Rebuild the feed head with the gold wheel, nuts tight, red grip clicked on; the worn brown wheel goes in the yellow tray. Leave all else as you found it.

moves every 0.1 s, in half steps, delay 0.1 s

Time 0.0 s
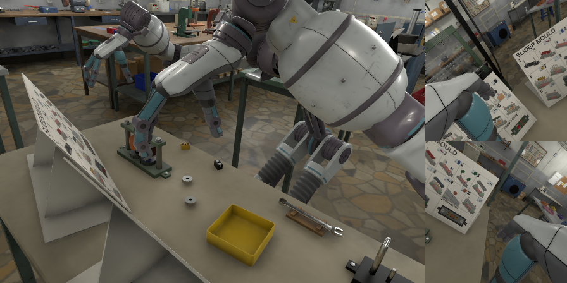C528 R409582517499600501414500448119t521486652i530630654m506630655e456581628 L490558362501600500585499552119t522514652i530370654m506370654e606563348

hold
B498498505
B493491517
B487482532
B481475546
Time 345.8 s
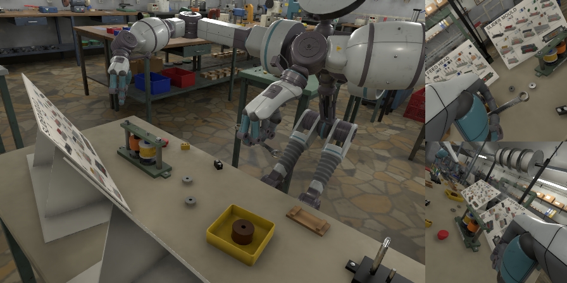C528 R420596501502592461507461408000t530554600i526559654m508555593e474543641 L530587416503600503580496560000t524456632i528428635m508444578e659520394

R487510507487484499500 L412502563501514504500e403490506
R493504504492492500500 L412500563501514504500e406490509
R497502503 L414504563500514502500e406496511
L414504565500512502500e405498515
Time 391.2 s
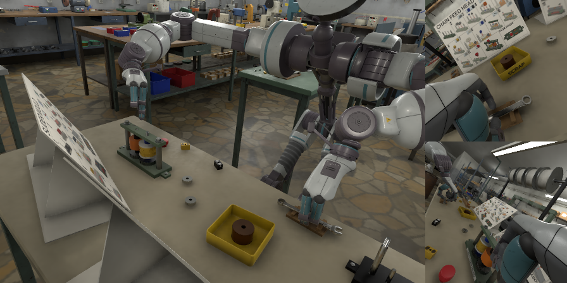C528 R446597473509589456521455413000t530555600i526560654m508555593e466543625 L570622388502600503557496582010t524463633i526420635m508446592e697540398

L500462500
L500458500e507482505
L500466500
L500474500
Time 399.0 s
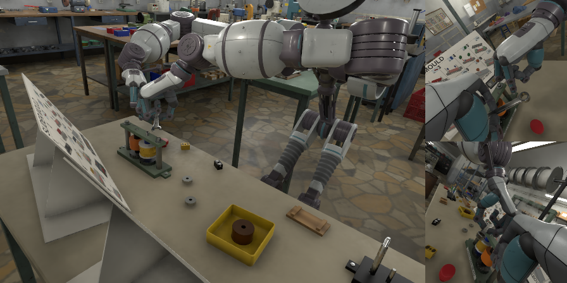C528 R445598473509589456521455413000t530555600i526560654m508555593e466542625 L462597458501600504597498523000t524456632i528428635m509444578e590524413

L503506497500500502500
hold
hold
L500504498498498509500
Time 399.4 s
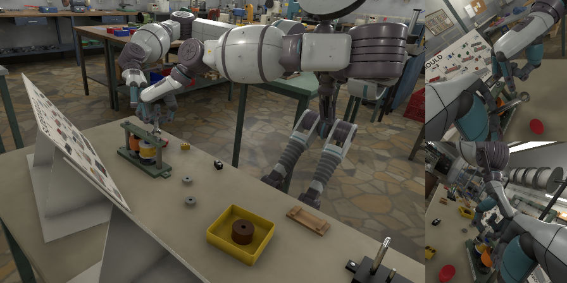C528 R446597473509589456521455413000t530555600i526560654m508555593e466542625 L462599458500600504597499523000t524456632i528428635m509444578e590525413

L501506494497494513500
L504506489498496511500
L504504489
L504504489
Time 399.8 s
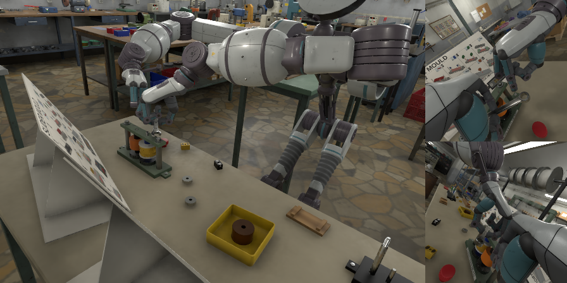C528 R446597473509589456521455413000t530555600i526560654m508555593e466542625 L462599457493600502597506525000t524456632i528428635m509444578e592526411

L504500491
L503500493
hold
hold
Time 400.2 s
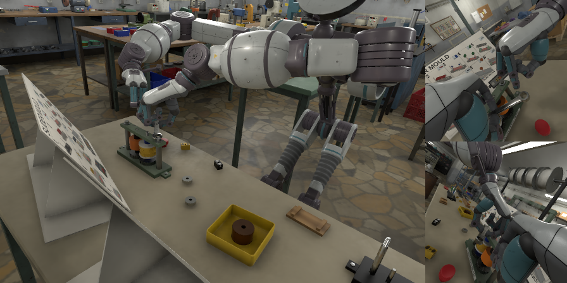C528 R445597473509589456521455413000t530555600i526560654m508555593e466542625 L462600455493600502597506525000t524456632i528428635m509444578e594526410

hold
L502500498
hold
L503500495500498500500
L503500495t502493498i501509495
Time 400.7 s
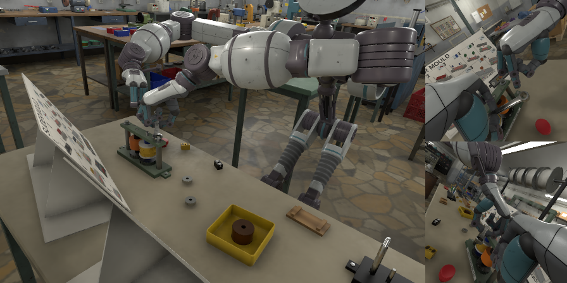C528 R446597473509589456521455413000t530555600i526560654m508555593e466542625 L463600454493600502596506526000t524456632i528428635m509444578e594527410

hold
hold
hold
L500502498
L502506498
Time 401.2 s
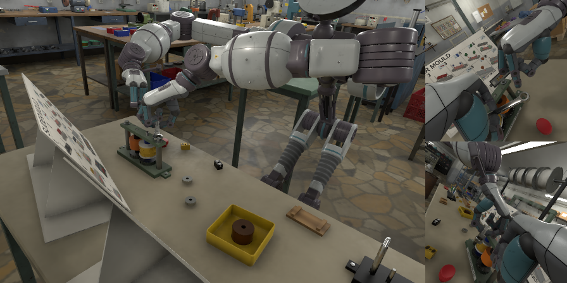C528 R445597473509589456521455413000t530555600i526560654m508555593e466542625 L463600454493600502596506526000t524457633i527428635m509444578e594527410

L502508498
L502506498e498494502
Le498494502
hold
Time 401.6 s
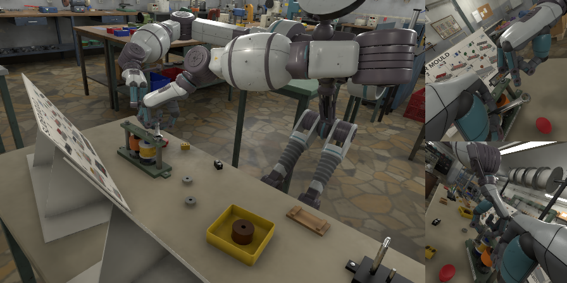C528 R445597473509589456521455413000t530555600i526560654m508555593e466542625 L463602454493600502596506526000t525457633i527428635m509444578e594527410

L503500495
L503498493
L503498493
L503498493
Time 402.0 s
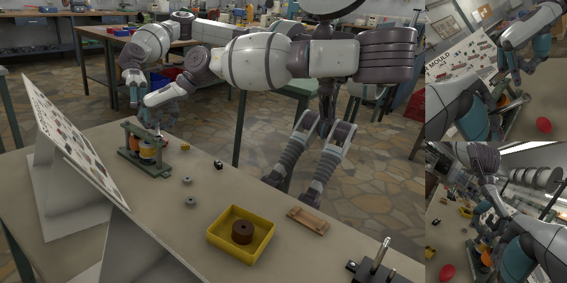C528 R445597473509589456521455413000t530555600i526560654m508555593e466542625 L463601453493600502596506526000t525457633i527428634m509444578e595526410

hold
L503500493
hold
hold
L499498494507496496500
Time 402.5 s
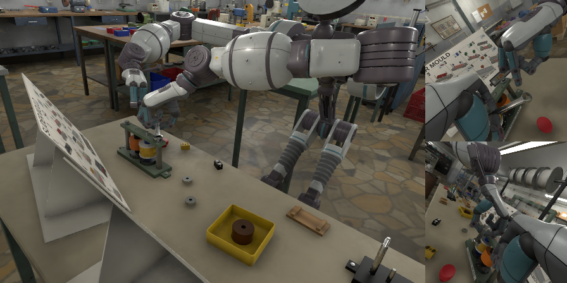C528 R445597473509589456521455413000t530555600i526560654m508555593e466542625 L463601453493600502596506526000t526457633i527428634m509444578e595526409

L496494493513490495500
L494496493509488496500
L495498497504492499500
L496498501
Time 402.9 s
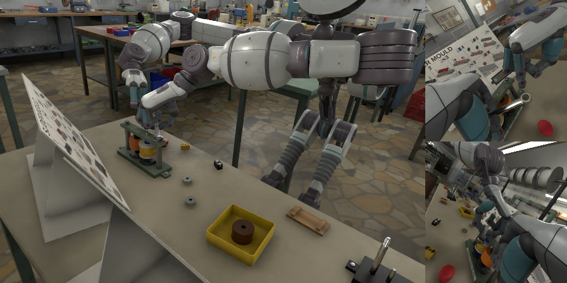C528 R446597473509589456521455413000t530555600i526560654m508555593e466542625 L463601452496600508595502532000t525457633i527429634m509444578e594527410

L498498500500498500500
hold
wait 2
L500502500
L500506502
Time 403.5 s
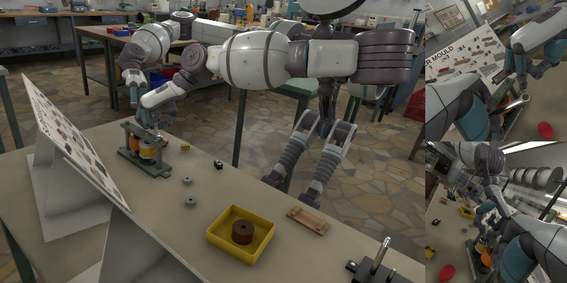C528 R445597473509589456521455413000t530555600i526560654m508555593e466542625 L462601452496600508594502533000t525457633i527429634m509444578e594527410

L500508500
hold
L500502500
L500500500
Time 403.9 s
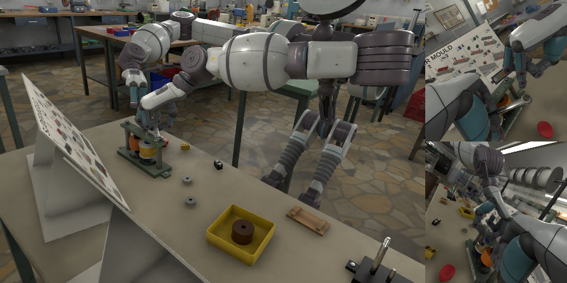C528 R445597473509589456521455413000t530555600i526560654m508555593e466542625 L462602452496600508594502533000t525457633i527429634m509444578e593528410

hold
L502498498
L503498495
L503498495
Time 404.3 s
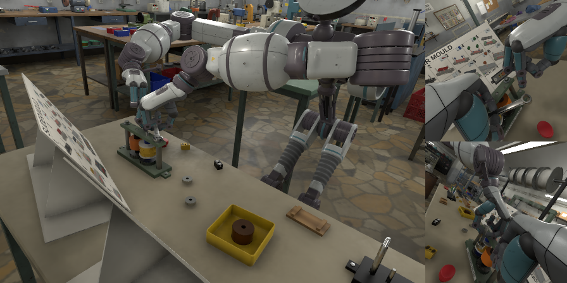C528 R445597473509589456521455413000t530555600i526560654m508555593e466542625 L462602452496600508594502533000t525457633i527429634m509444578e594528410

hold
hold
R503500495502494502500 Lt500491496i501508496
R506500490504488501500
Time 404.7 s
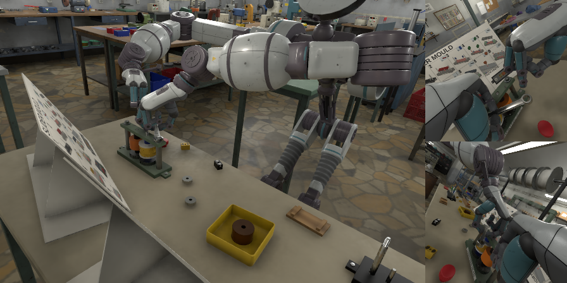C528 R446597473509589456521455413000t530555600i526560654m508555593e466542624 L463602452496600508594502533000t525457633i527429634m509444578e594528410

R512498483509478502500
R516498480511472504500
R522500479512470506500
R525502482512474506500
